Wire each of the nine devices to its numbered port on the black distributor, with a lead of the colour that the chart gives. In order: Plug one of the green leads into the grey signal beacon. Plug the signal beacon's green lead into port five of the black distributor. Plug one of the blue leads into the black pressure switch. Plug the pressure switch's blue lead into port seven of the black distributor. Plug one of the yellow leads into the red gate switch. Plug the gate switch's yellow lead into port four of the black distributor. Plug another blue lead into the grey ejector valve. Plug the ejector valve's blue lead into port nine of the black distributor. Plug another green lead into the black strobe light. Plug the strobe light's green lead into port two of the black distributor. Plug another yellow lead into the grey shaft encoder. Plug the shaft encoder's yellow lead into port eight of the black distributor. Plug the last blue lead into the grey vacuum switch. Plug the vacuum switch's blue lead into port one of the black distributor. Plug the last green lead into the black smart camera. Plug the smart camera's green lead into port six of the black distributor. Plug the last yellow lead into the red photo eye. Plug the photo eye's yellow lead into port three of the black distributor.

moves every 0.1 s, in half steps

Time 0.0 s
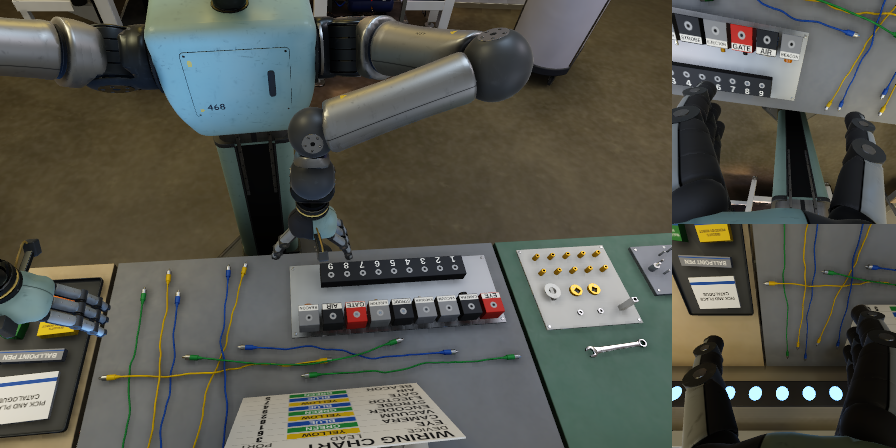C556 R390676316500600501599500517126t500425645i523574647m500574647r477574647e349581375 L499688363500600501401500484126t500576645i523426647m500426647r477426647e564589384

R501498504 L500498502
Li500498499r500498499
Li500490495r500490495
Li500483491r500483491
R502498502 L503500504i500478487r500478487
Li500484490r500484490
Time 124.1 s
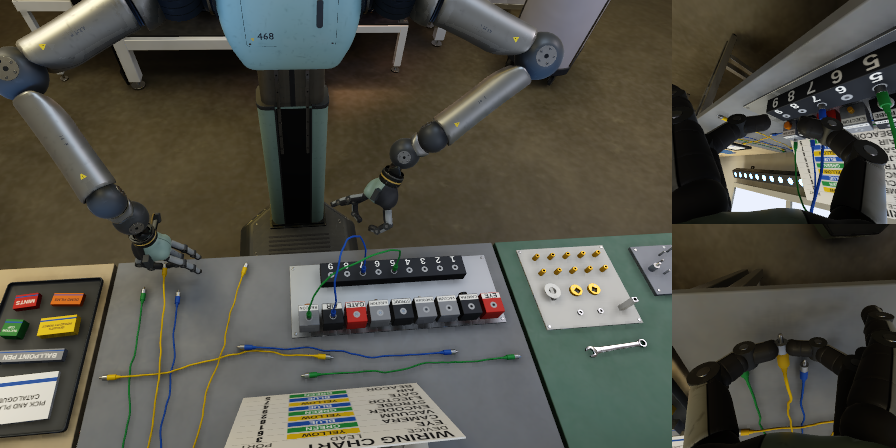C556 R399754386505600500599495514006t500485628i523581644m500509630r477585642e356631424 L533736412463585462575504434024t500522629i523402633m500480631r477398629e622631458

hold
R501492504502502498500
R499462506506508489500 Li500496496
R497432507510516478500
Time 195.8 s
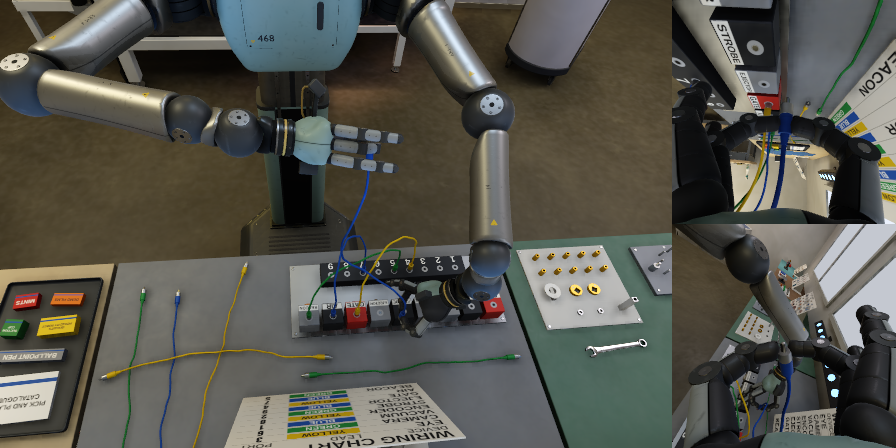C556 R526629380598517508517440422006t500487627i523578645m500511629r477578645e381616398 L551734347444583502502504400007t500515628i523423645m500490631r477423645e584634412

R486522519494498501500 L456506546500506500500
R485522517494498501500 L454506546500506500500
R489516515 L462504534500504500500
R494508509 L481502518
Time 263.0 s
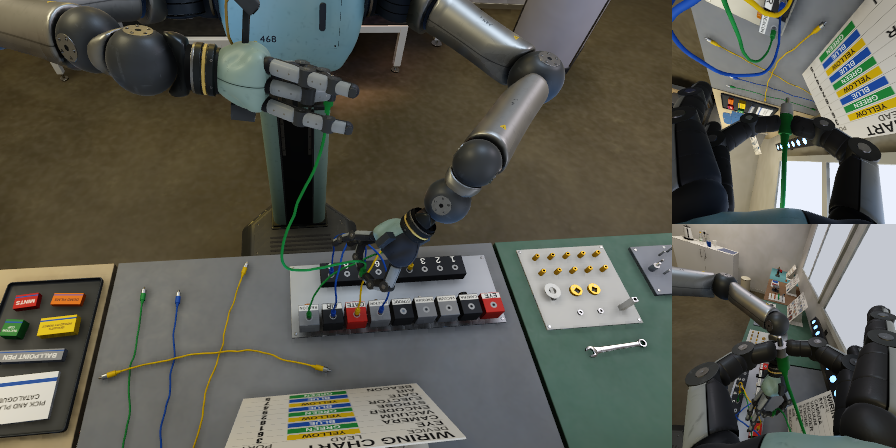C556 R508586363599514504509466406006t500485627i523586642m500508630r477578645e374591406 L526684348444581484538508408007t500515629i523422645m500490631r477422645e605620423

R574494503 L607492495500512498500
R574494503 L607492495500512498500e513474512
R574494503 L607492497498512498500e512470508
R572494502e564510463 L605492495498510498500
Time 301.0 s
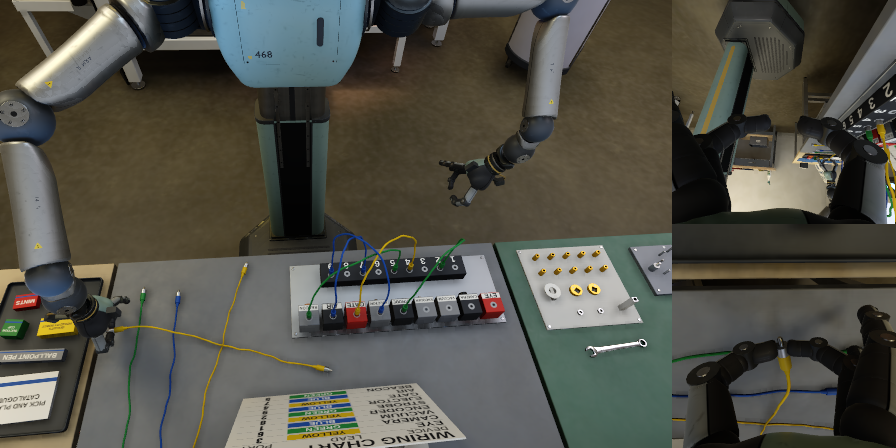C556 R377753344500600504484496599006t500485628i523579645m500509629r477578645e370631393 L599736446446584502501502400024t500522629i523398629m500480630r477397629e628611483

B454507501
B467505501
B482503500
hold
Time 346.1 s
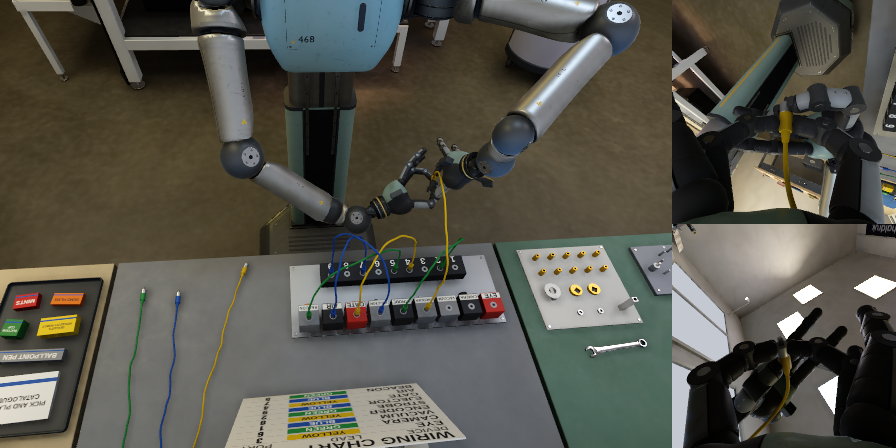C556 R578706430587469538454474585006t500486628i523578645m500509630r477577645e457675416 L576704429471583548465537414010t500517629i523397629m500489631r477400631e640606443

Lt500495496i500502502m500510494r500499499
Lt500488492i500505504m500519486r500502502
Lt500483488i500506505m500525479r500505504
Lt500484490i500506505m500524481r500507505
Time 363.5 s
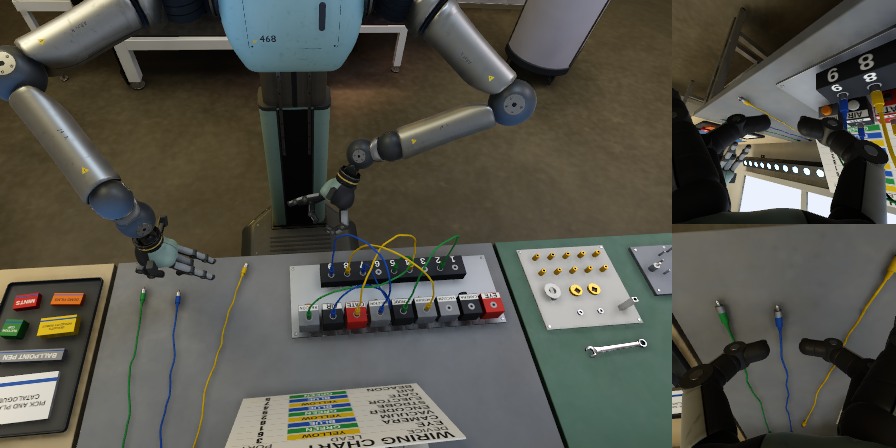C556 R410738370504600498599496511027t500477629i523603629m500522630r477603629e362626415 L503736410458580458575504434025t500522629i523399631m500480630r477398629e607646436

R504546469
R502558487502500498500
R500560498502500498500
R500540502
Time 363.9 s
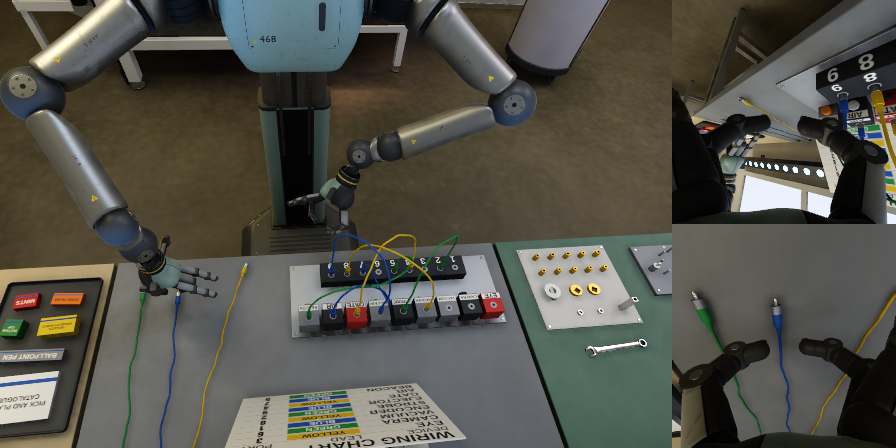C556 R410751365505600501599495511027t500477629i523603629m500522630r477603629e369633410 L503736410458580458575504434025t500522629i523399631m500480630r477398629e607646436

R500512502
hold
hold
hold
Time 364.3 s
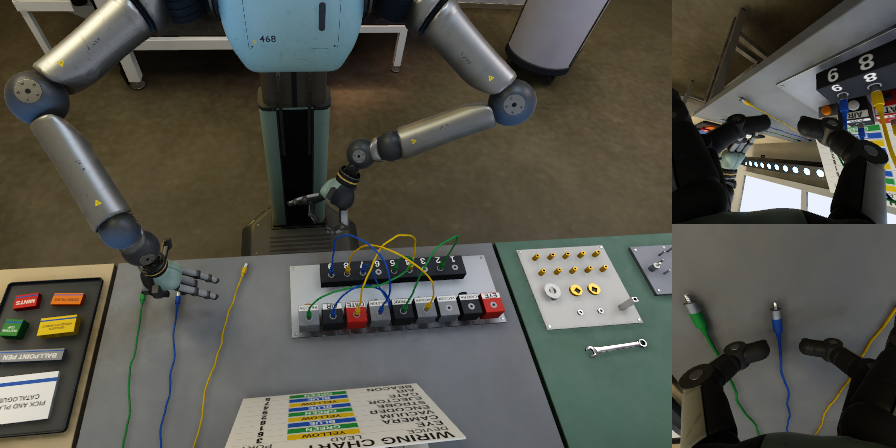C556 R410752365505600500599495511027t500477629i523603629m500522630r477603629e369634410 L503736410458580458575504434025t500522629i523399631m500480630r477398629e607646436

hold
R498496502
hold
hold
hold
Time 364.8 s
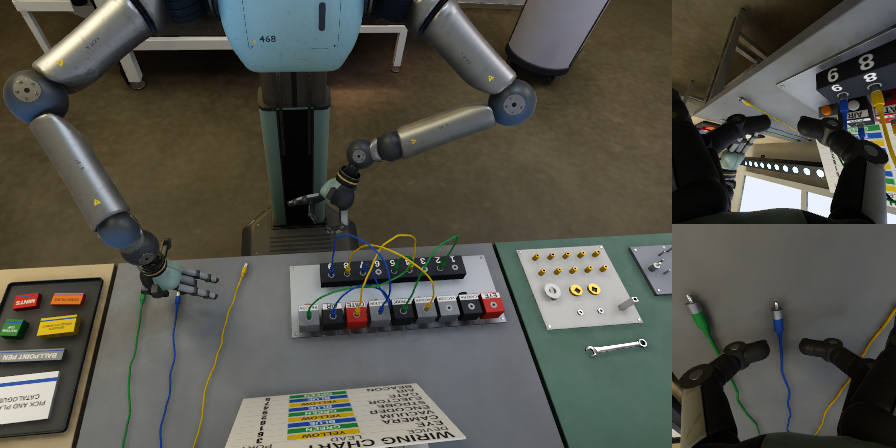C556 R410752365505600500599495511027t500477629i523603629m500522630r477603629e369633410 L503736410458580458575504434025t500522629i523399631m500480630r477398629e607646436

R497520515e505504497
R495542527502500500500e506514501
R495544526
R497534515
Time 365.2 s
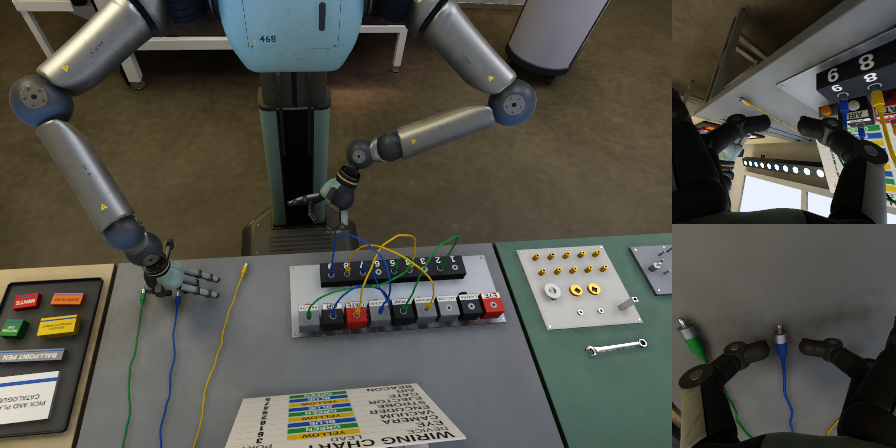C556 R409760370505600501599495511027t500477629i523603629m500522630r477603629e370636411 L503736410458580458575504434025t500522629i523399631m500480630r477398629e607646436

R498528509
R499522504
hold
R502502502t500499500
Rt500504500m500497500
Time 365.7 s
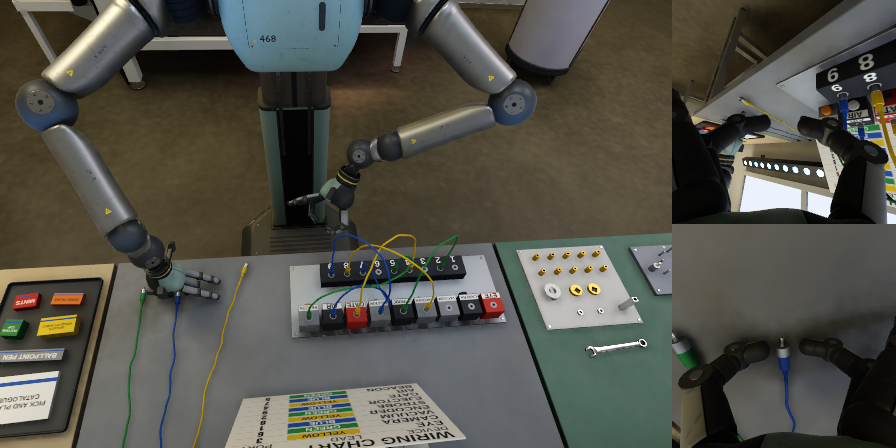C556 R408764370505600501599495511027t500477628i523603629m500522630r477603629e371639411 L503736410458580458575504434025t500522629i523399631m500480630r477398629e607646436

Rt500505500m500495500
hold
Rt500503501m500495500
Rt500502501m500495500
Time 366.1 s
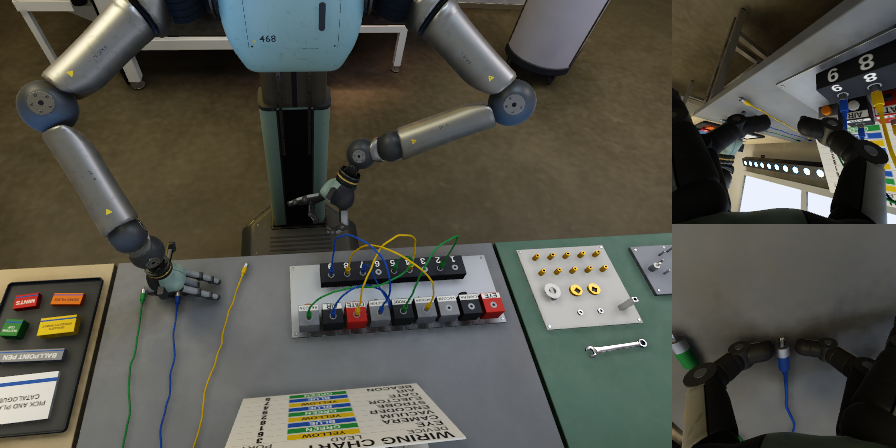C556 R409764370505600501599495511018t500481628i523603629m500517630r477603629e371639411 L503736410458580458575504434025t500522629i523399631m500480630r477398629e607646436

Rm500495500
Rt500502501m500495500
Rt500503501m500495500
Rt500503500m500495500
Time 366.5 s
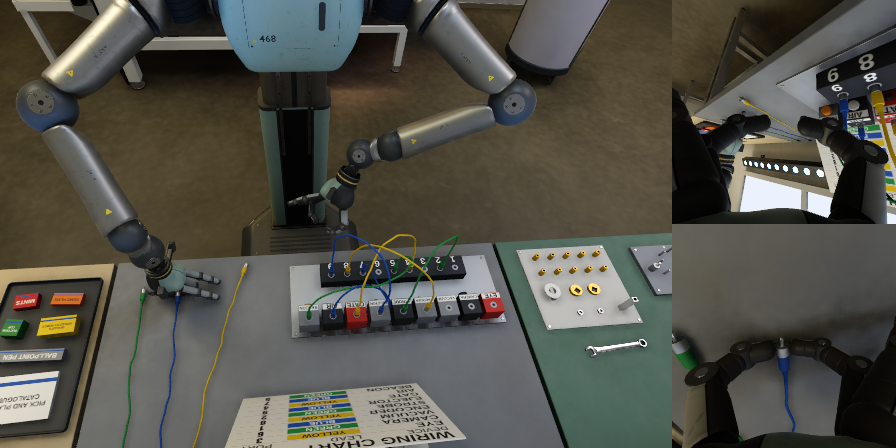C556 R409764370505600501599495511011t500483628i523603629m500512631r477603629e371639411 L503736410458580458575504434025t500522629i523399631m500480630r477398629e607646436

Rt500501499m500496498
Rt500507496i500495504m500486491r500497502
Rt500513491i500494505m500478482r500494505
R500496502t500516490i500494505m500476481r500493505
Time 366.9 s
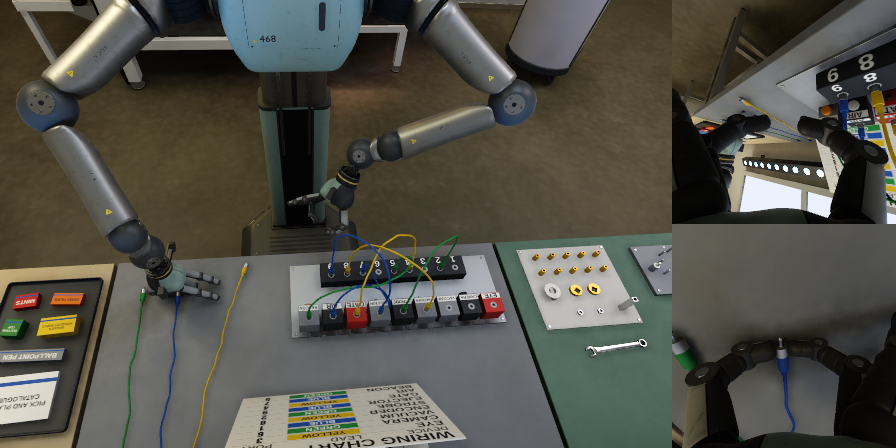C556 R409764370505600501599495511007t500484628i523599632m500509629r477600632e371639411 L503736410458580458575504434025t500522629i523399631m500480630r477398629e607646436

R500488502t500517490i500494505m500476483r500494505
R500478502i500494505r500494505
R500470502t500516491i500493505r500493505
R500464502i500493504
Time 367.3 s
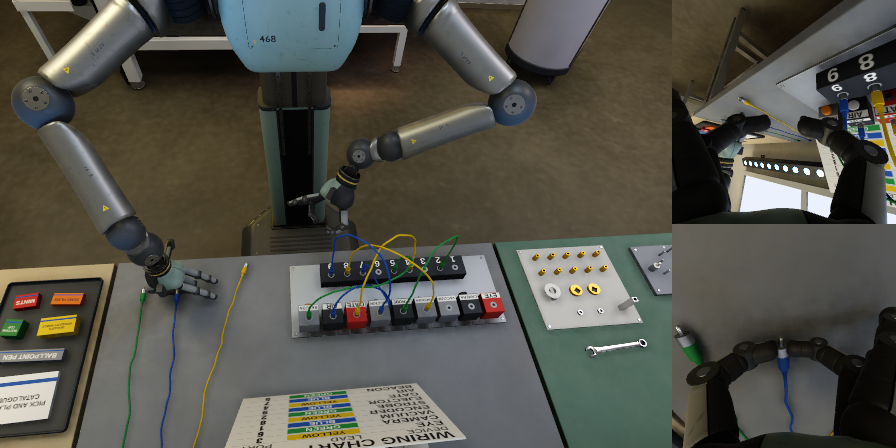C556 R409760370505600501599495511006t500486628i523593637m500509629r477593637e370637411 L503736410458580458575504434025t500522629i523399631m500480630r477398629e607646436

R500460502i500493504r500494504
R500466502i500493504r500493504
R500482502i500493504r500493504
Ri500493504r500495503
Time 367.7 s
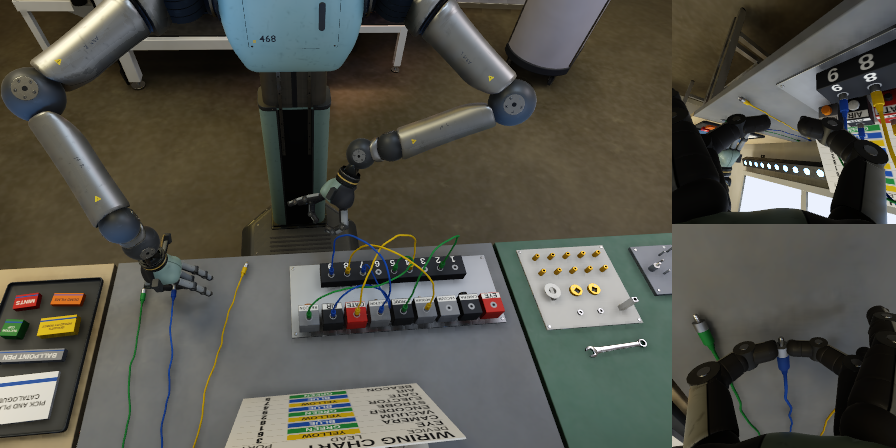C556 R409754370505600501599495511006t500486628i523584642m500509629r477585642e367633412 L503736410458580458575504434025t500522629i523399631m500480630r477398629e607646436

Rt500515490i500494503r500496502
hold
hold
hold
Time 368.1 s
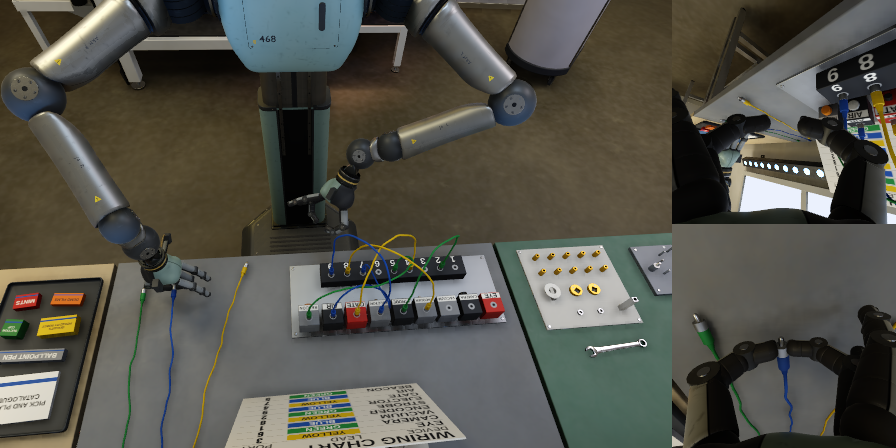C556 R409754370505600501599495511006t500486628i523579645m500509629r477581644e367633412 L503736410458580458575504434025t500522629i523399631m500480630r477398629e607646436

Ri500499500r500498501
hold
hold
hold
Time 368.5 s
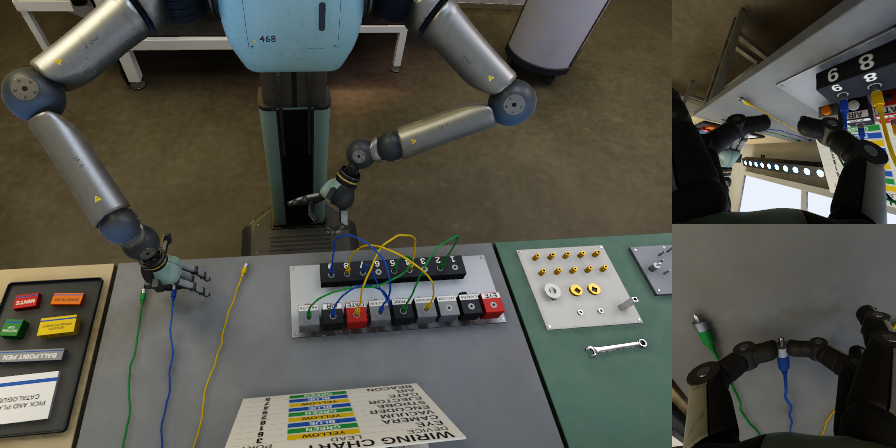C556 R409754370505600501599495511006t500486628i523578645m500509629r477579645e367633412 L503736410458580458575504434025t500522629i523399631m500480630r477398629e607646436

hold
hold
R500464510506508489500
R498428521512516477500
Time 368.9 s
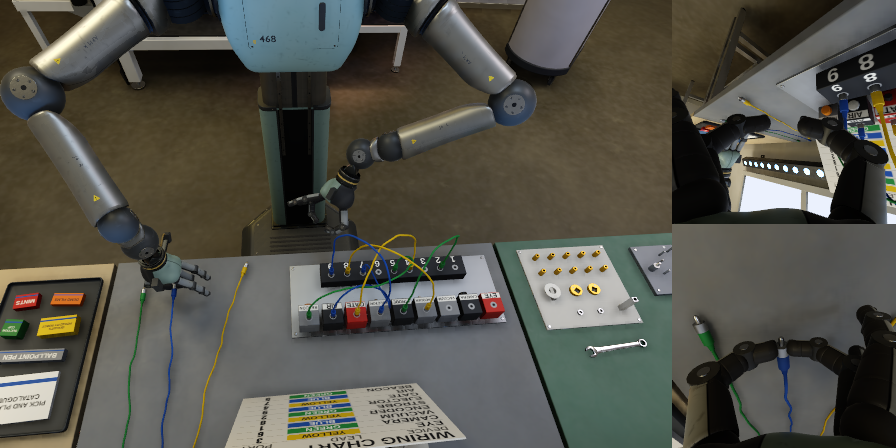C556 R409751371508600503599491509006t500486628i523578645m500509629r477579645e366632414 L503736410458580458575504434025t500522629i523399631m500480630r477398629e607646436

R495412524513520473500
R495414526512522471500
R497414525512522471500e458464545
R497416525514520471500
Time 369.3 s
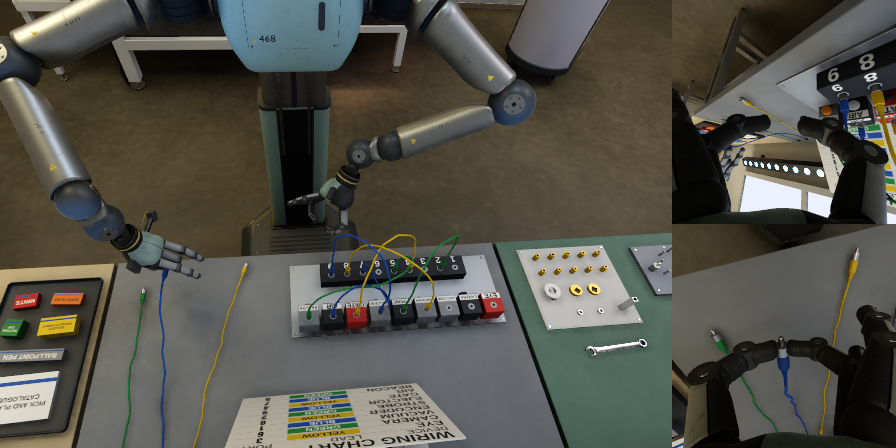C556 R408733376530595509595471491006t500486628i523578645m500509629r477579645e354624424 L503736410458580458575504434025t500522629i523399631m500480630r477398629e607646436

R497416523514520471500
R497414525515520473500
R499416527515520473500
R497416527514522471500
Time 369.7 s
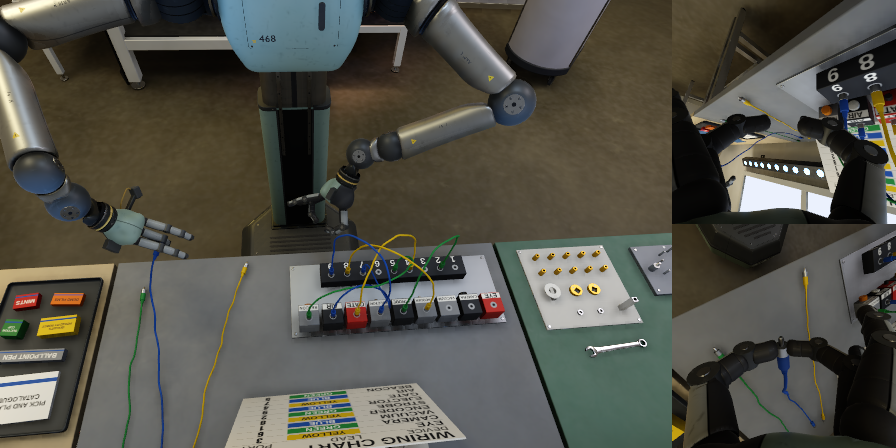C556 R408714381550586512585454473006t500486628i523578645m500509630r477579645e347619436 L503736410458580458575504434025t500522629i523399631m500480630r477398629e607646436

R497416525512520471500
R499416525512520471500 L494496501t500502500m500498501
R499418527515520473500 L464486501502504498500t500503500m500496501
R499418527515520473500 L429476500501508496500
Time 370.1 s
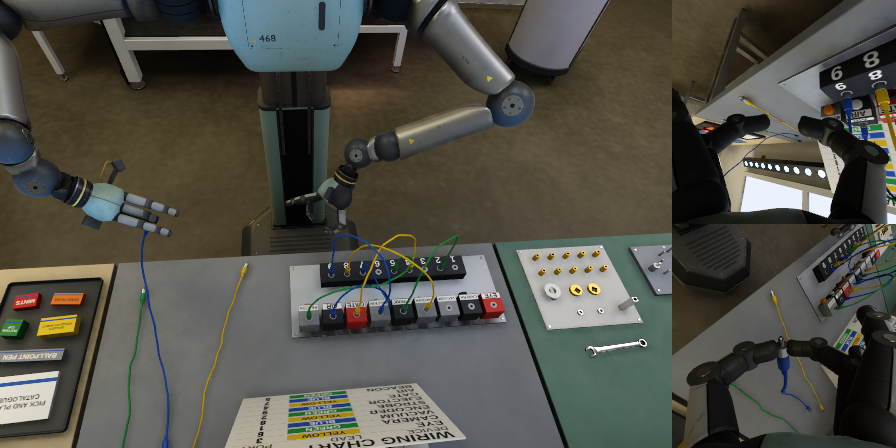C556 R408696387569572510568441456006t500486628i523578645m500509630r477579645e342615449 L500735410458581459574504433027t500523629i523399631m500478631r477398629e604646433

R497418525514520471500 L413472495501510496500
R497418527514520471500 L416474488503512495500m500499500e420500428
R500418529512520471500 L428478476503510493500t500501500
R502416528512520471500 L439482461503510493500
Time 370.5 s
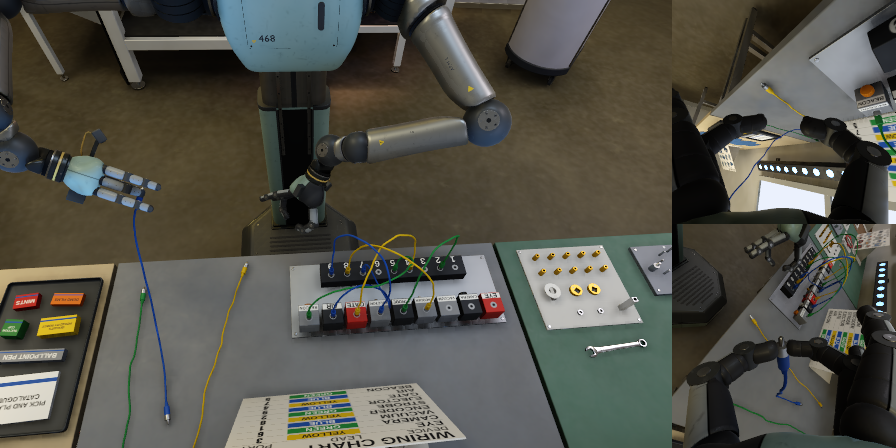C556 R407678392583555505546435440006t500486628i523578645m500509630r477579645e339611463 L482730407458583463568502427031t500525629i523399631m500476631r477398629e588647419

R502418528512520471500e498498570 L450488447503510495500
R501420526512520471500e496502570 L458490433503510495500
R502426522513520473500 L463494426501510496500
R500432520513518475500 L464494422501510496500
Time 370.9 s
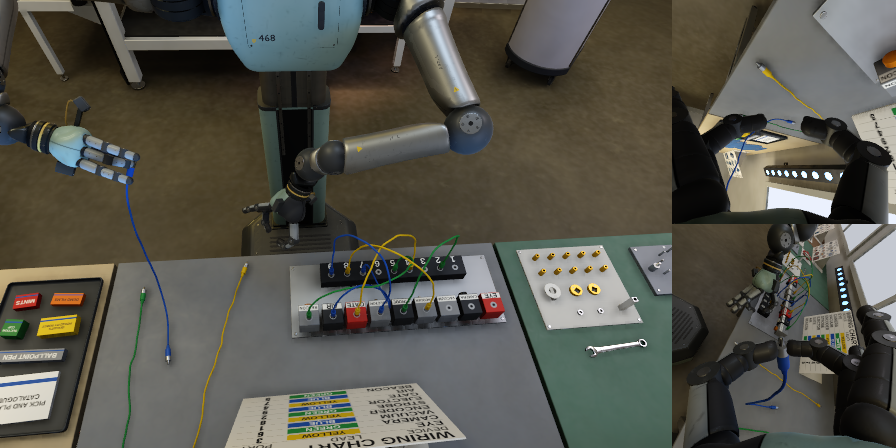C556 R408661397593537496523434428006t500486628i523578645m500509630r477579645e339610479 L472728393458585467563501422032t500525629i523399631m500476631r477398629e576644411

R499436516511518475500 L464496422503510495500
R501442514509516476500 L467492427501508496500
R502464510505510485500 L481496459
L496498489500502498500
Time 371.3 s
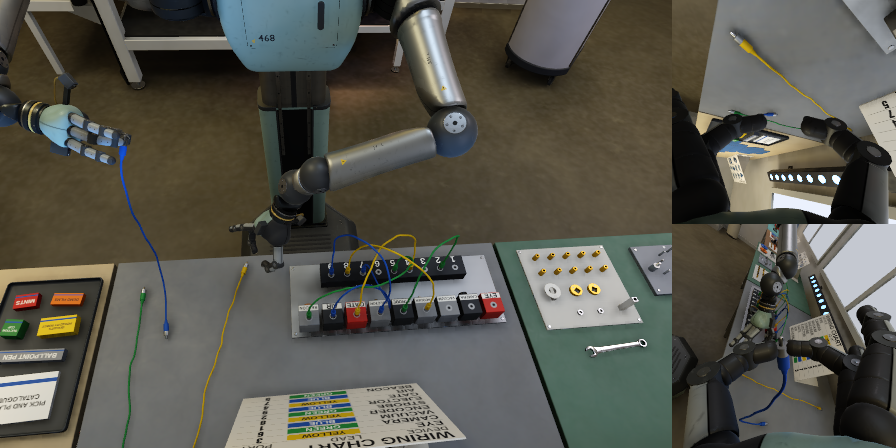C556 R407649399597523487505437422006t500486628i523578645m500509630r477579645e340613490 L465728379459587471558500419032t500525629i523399631m500476631r477398629e567642406

hold
hold
L502498502
hold
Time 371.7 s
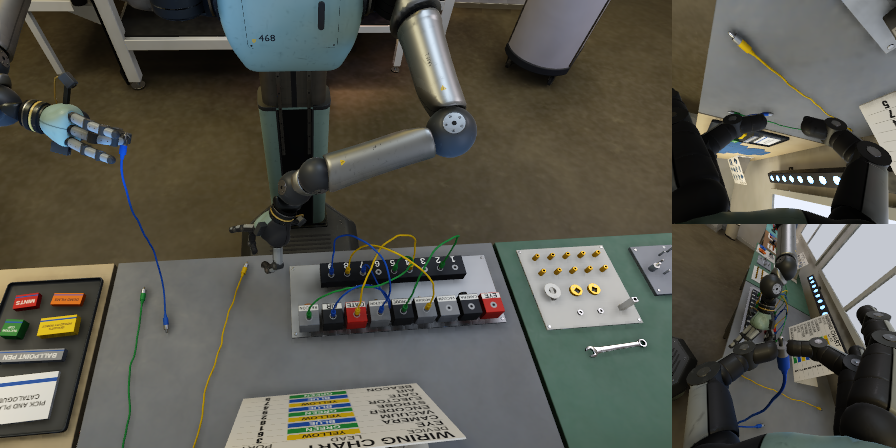C556 R407649399597523487504437422006t500486628i523578645m500509630r477579645e340613490 L465728379460587471558500418032t500525629i523399631m500476631r477398629e567641406

hold
hold
hold
R507482464508504498500
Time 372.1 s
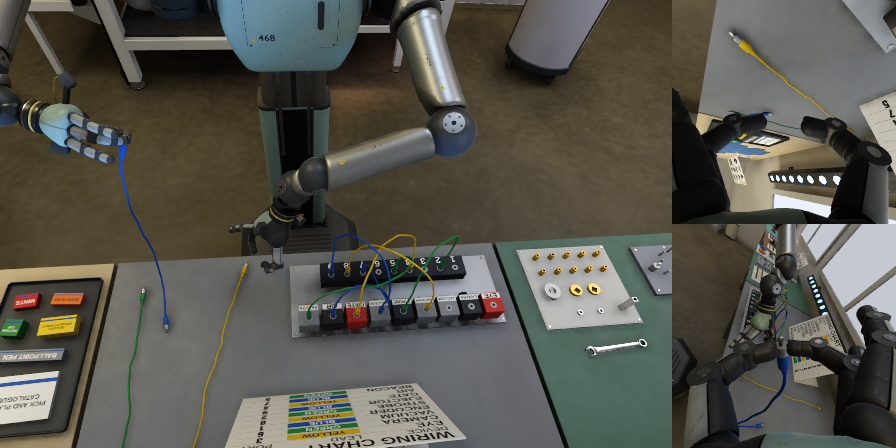C556 R407649399597522487504437422006t500486628i523578645m500509630r477579645e340613490 L465727379460587471558500418032t500525629i523399631m500476631r477398629e567641406

R511466424516510499500
R514462407518512498500
R516462407516512499500
R515460411516512499500
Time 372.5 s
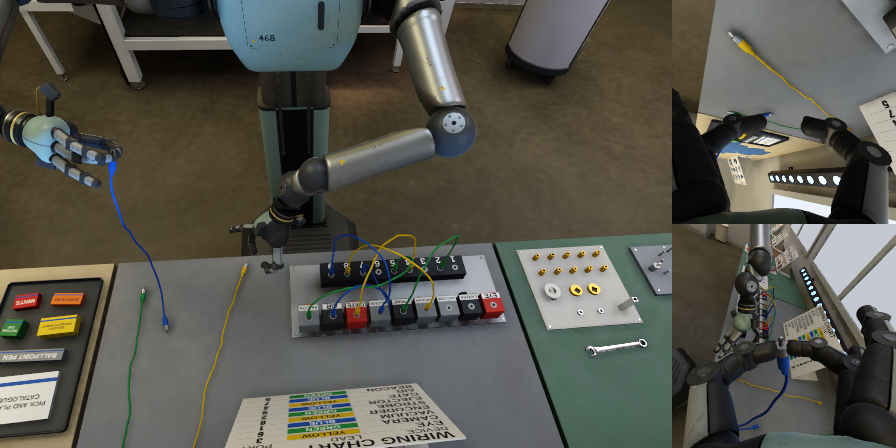C556 R410642380596523483498447415006t500486628i523578645m500509630r477579645e339613476 L465728378460587471558500419032t500525629i523399631m500476631r477398629e567641406

R515460413516514499500
R515460413516514497500
R515458411518514496500
R513460412518514498500
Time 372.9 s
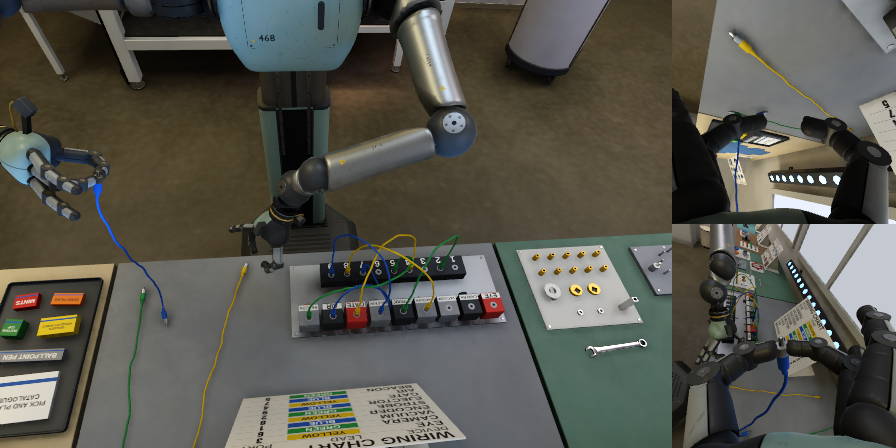C556 R412634360594524478489459409006t500486628i523578645m500509630r477579645e339611460 L465727379460587471558500419032t500525629i523399631m500476631r477398629e567641406

R512462418514512499500
R510458447510508498500
R506458478
R504454497
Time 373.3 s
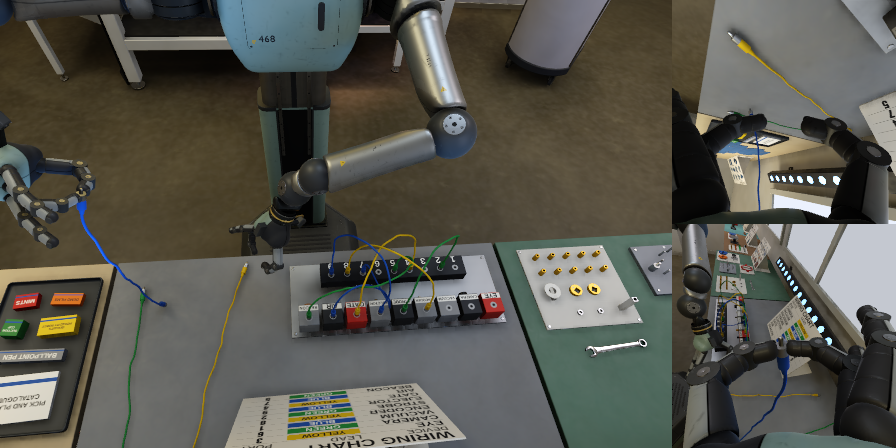C556 R414626347593526475484467407006t500486628i523578645m500509630r477579645e342608449 L465728378460587471558500419032t500525629i523399631m500476631r477398629e567641406

R505460505
R523474514500496500500
R544490518500490500500
R555498520500486500500
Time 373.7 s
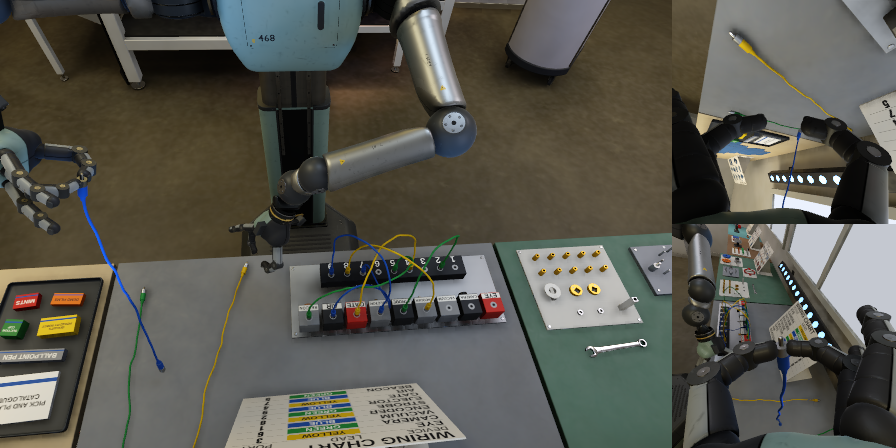C556 R418620349594526478487467406006t500486628i523578645m500509630r477579645e342607448 L465727379460587471558500419032t500525629i523399631m500476631r477398629e567641406

R555498521500486500500
R554498524500486500500
R554498526500486500500e508490480
R554498526500486500500 Le497494496
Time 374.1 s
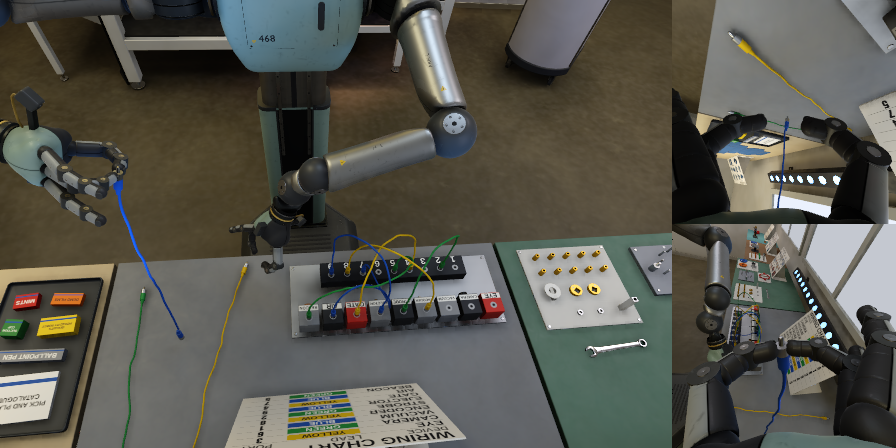C556 R430621354596526488497468405006t500486628i523578645m500509630r477579645e343606444 L465728379460587471558500419032t500525629i523399631m500476631r477398629e567641406

R554496524498486500500
R555500521500486500500
R555498521500486500500
R554498524500486500500
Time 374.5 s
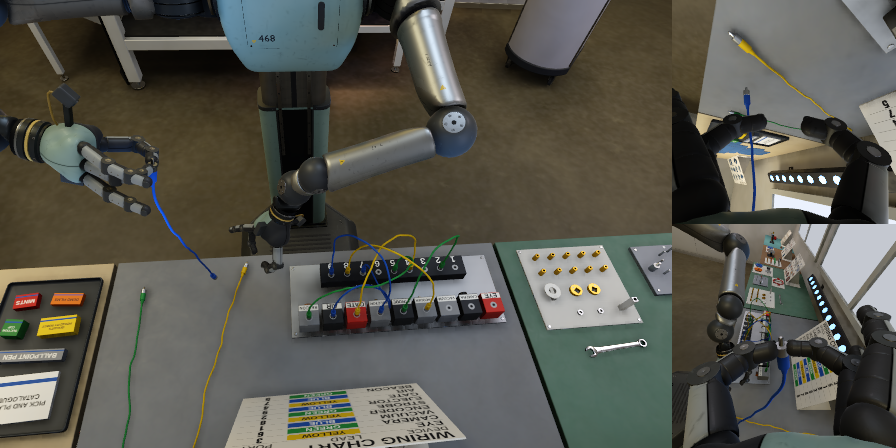C556 R441621358597526498507467406006t500486628i523578645m500509630r477579645e345605439 L465728379460587471558500419032t500525629i523399631m500476631r477398629e567641405

R554498524500486500500
R554498524500486500500
R549500521498488500500
R531512514498492500500
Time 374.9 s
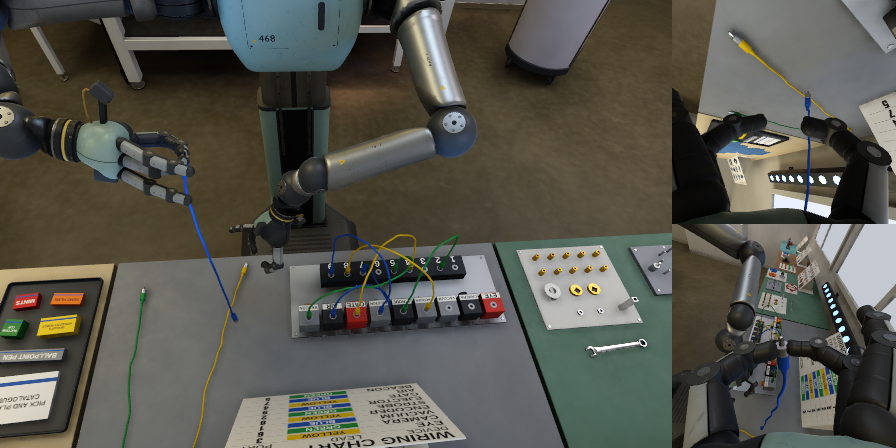C556 R452621363596526507516467407006t500486628i523578645m500509630r477579645e348604434 L465728379460587471558500419032t500525629i523399631m500476631r477398629e567641405

R514522507 L500502500
R500528502 L489518488500496502500
R501528504 L478536474498492502500
R510518510 L475544468498490502500
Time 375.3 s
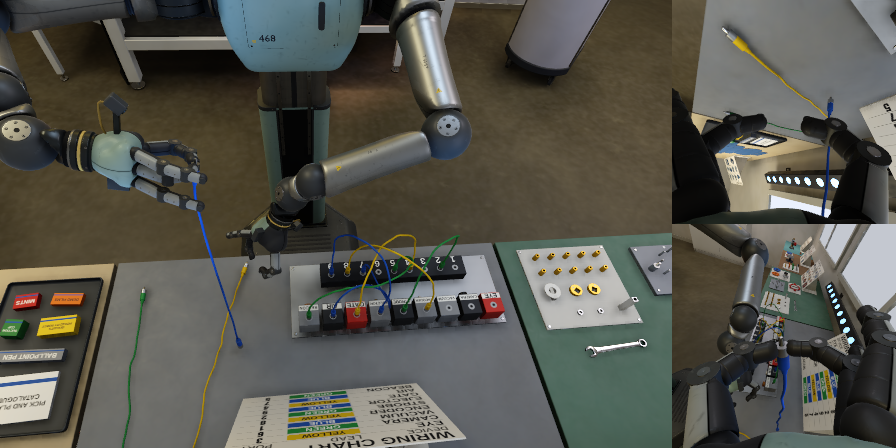C556 R454627363596526509518467407006t500486628i523578645m500509630r477579645e348606433 L462732375460586470560500420032t500525629i523399631m500476631r477398629e563643406

R522504518 L475544468498490502500
R527496523 L475544468498492502500
R527494523 L475544468498492502500
R517496515 L478542470496490503500
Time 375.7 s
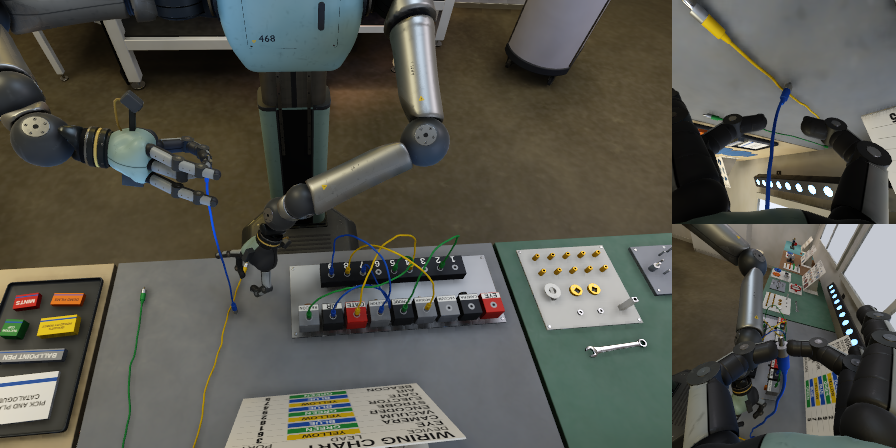C556 R458627367596526509518467407006t500486628i523578645m500509630r477579645e348606433 L457742368461586467566501424032t500525629i523399631m500476631r477398629e554650407

L479542476496490503500
L482540479498490500500
L484534483498492500500
L490520492
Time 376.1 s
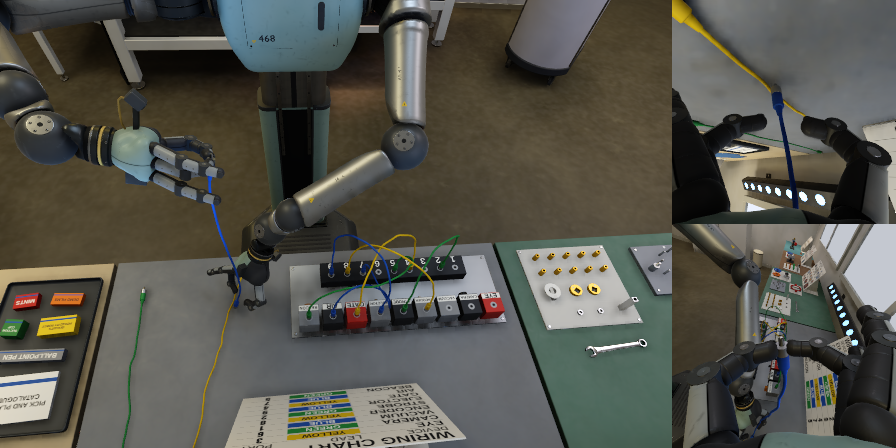C556 R459627367596526509517467407006t500486628i523578645m500509630r477579645e348606433 L452751362463585463571500429032t500525629i523399631m500476631r477398629e545655409

hold
hold
hold
hold
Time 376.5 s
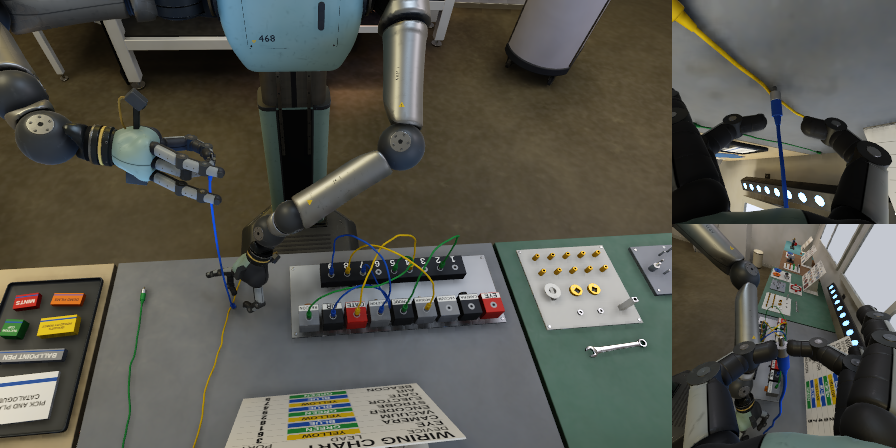C556 R459627368596526509518467407006t500486628i523578645m500509630r477579645e348606433 L452752362463585462571500429032t500525629i523399631m500476631r477398629e545656409

hold
hold
hold
hold
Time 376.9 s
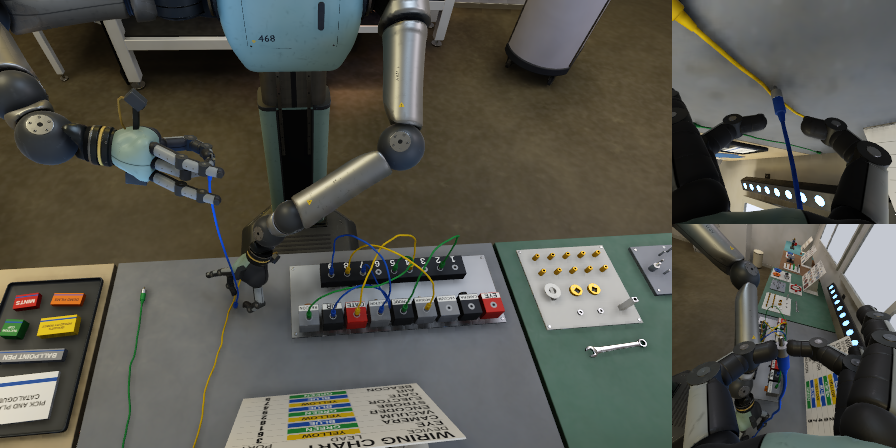C556 R459627367596526509517467407006t500486628i523578645m500509630r477579645e348606433 L452752362463585462571500429032t500525629i523399631m500476631r477398629e545656409

hold
hold
L496512501503498514500
L489526498508498527500
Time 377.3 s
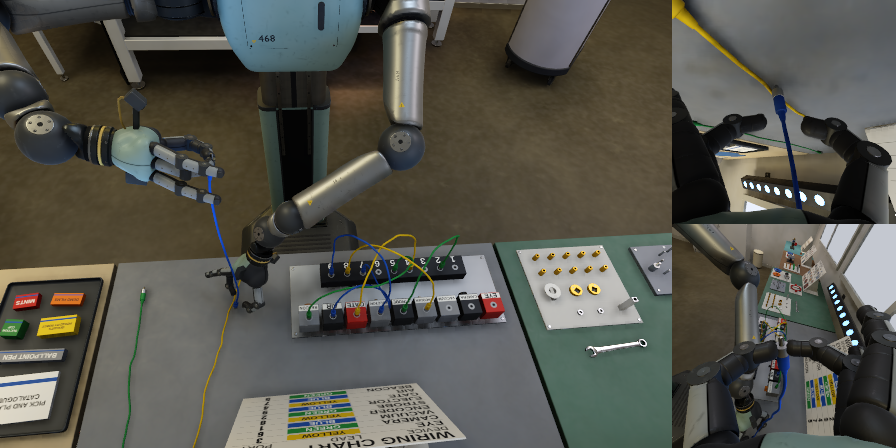C556 R459627367596526509517467407006t500486628i523578645m500509630r477579645e348606433 L451753362460584463571503430032t500525629i523399631m500476631r477398629e545657410

L487530498509498533500e508530519
L487524498506498531500
L494516501504498520500
L500504502
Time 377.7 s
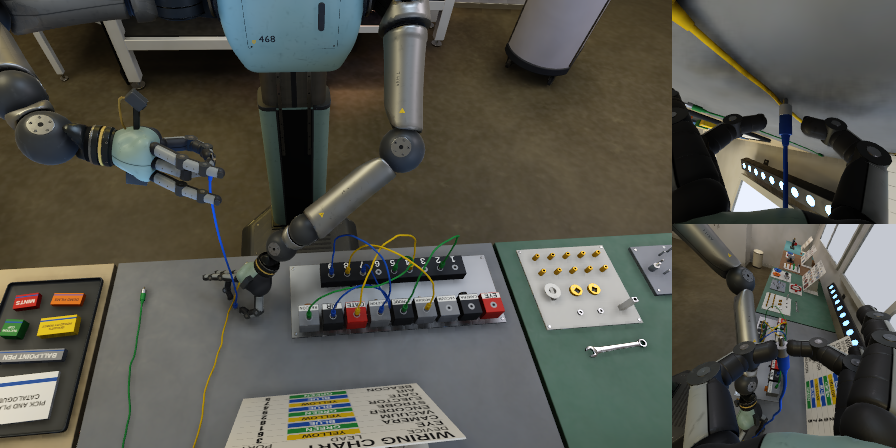C556 R459627367596526509518467407006t500486628i523578645m500509630r477579645e348607433 L448758361444576466570521432032t500525629i523399631m500476631r477398629e547662414

hold
Rt500516489m500476484 Lt500498500i500498498m500502500
R503498504 Lt500495500m500505500
hold
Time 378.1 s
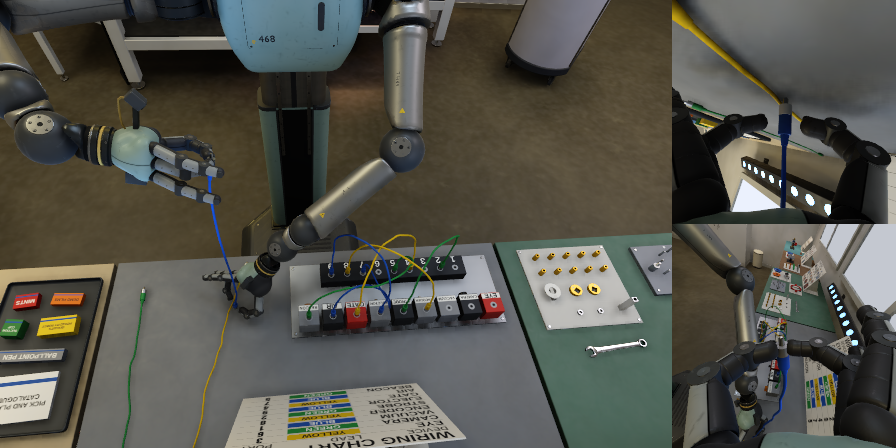C556 R459627368596526509517467407006t500486628i523578645m500509630r477579645e348607433 L448758361444576466570521432029t500524629i523399631m500478631r477398629e547662414

Lt500496500m500505500
Lt500497500m500505500
Rm500476482 Lm500505500
Lt500497500m500505500
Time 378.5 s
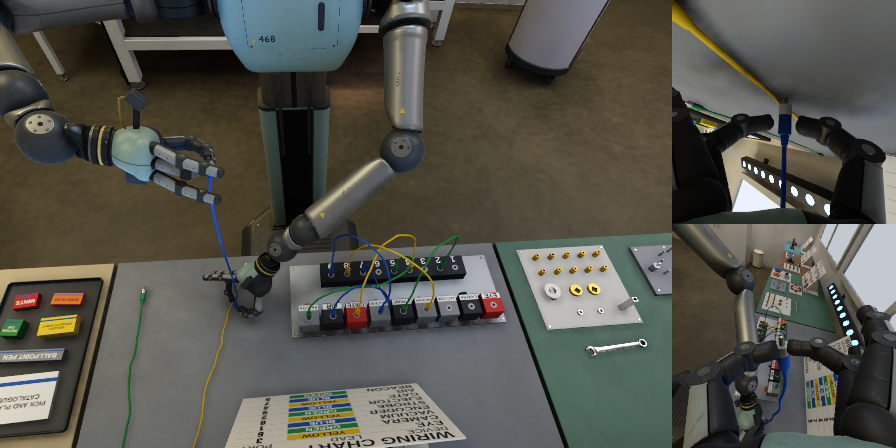C556 R459627368596526509517467407006t500486628i523578645m500510630r477579645e348607433 L448758361444576466570521432019t500520629i523400631m500483631r477398629e547662414

Lt500497500m500505500
Lt500496500m500505500
Lt500496500m500505500
Lt500496500m500505500
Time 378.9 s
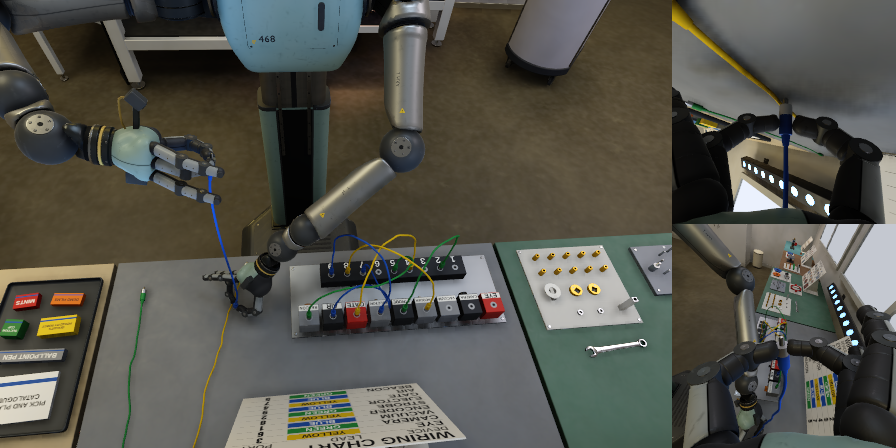C556 R459627368596526509517467407006t500486628i523578645m500510630r477579645e348607433 L448758361444576466570521432011t500517630i523400631m500489631r477398629e547662414

Lt500495499m500506499
Lt500498498i500498498m500505497r500501501
Lt500492494i500501501m500514490r500504504
Lt500487490i500504503m500521483r500506505
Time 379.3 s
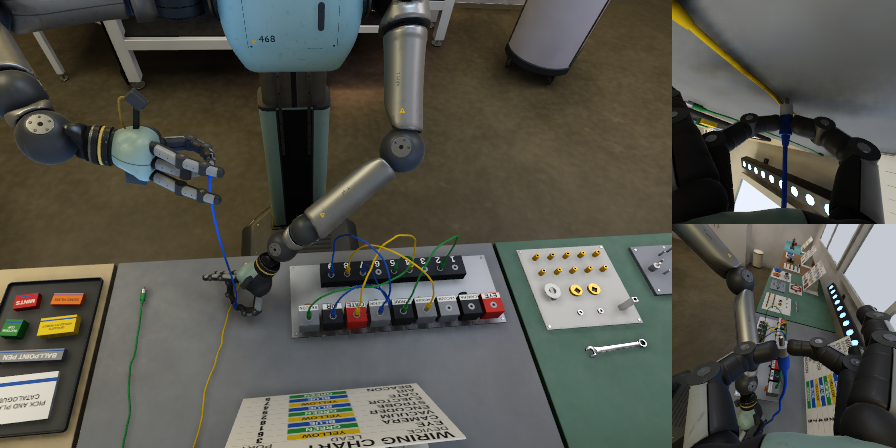C556 R459627368596526509517467407006t500486627i523578645m500510630r477579645e348607433 L448758361444576466570521432007t500515629i523400632m500491631r477398630e547662414

Lt500485490i500506505m500523482r500506505
Lt500484490i500507505m500525481r500506505
Lt500487492i500506505m500521485r500506505
Lt500491495i500507505m500516490r500507505
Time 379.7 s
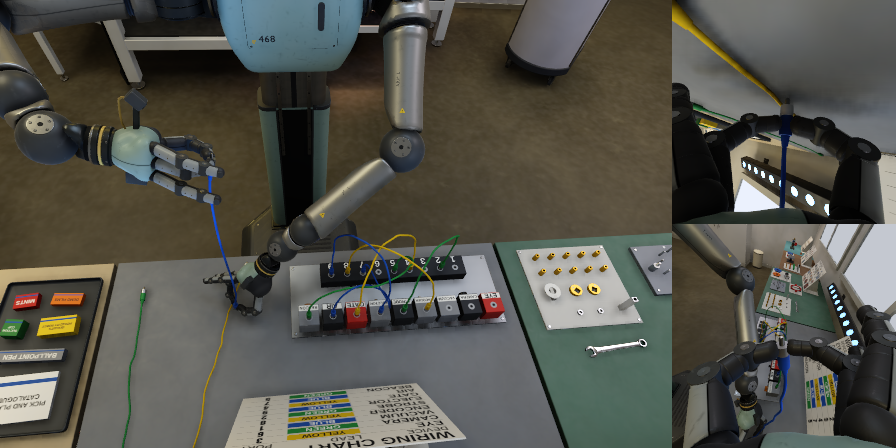C556 R459627368596526509517467407006t500486627i523578645m500510630r477579645e348607433 L448758361444576466570521432007t500515629i523407637m500491631r477405636e547662414

Lt500492495i500507504m500514491r500507505
Li500505503
R502494502 L500492502i500503502r500504503
R498476500502500498500 L502460498500504500500i500504502r500502501
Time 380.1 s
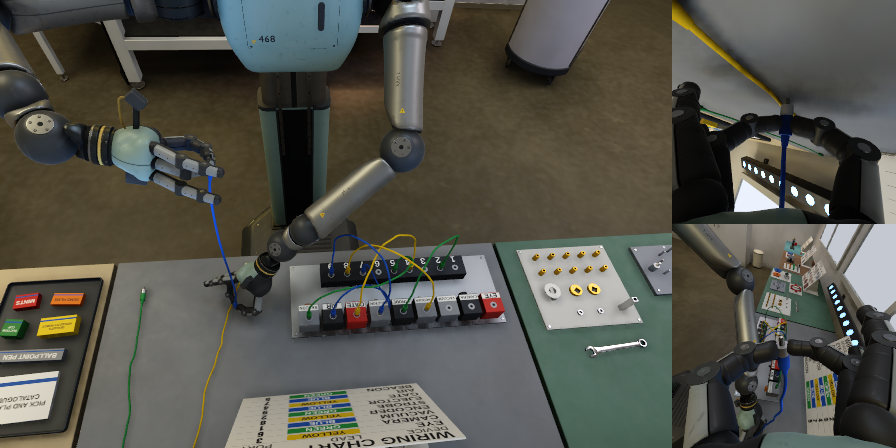C556 R459627367596526509517467407006t500486627i523578645m500510630r477579645e348606433 L448758361444576466570521432007t500515629i523413641m500491631r477411640e547662414

R494458501501502496500e499486506 L503424493498506500500
R494448499e497484505 L504404491498508500500t500491495i500502501m500516490r500499499
R494446499499502496500t500515490m500475481 L503404493498508498500t500492496i500502501m500514491
R494448499501502496500 L502404491498508498500t500490495i500503501m500517489
